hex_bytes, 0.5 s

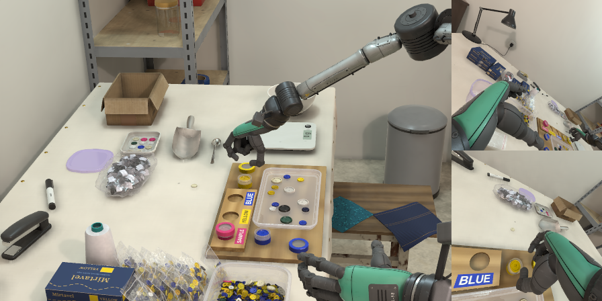R 13 843 1560, -7 100 -5, -81 -3 58, 20, tips 17 23 107, 17 71 107, 6 44 74, -10 42 64, -22 40 58. L 149 638 884, -23 18 96, 97 -3 24, 96, tips 15 12 123, 21 -106 124, 4 -106 125, -13 -107 122, -28 -104 102. Camera 912, -2 46 89, 100 4 0

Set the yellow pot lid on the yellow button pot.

73589472C7868C99F1CAD8008008008008008008008008008017F380C80B80280D800800800800800800000800800800800800800800800800800800800800800800
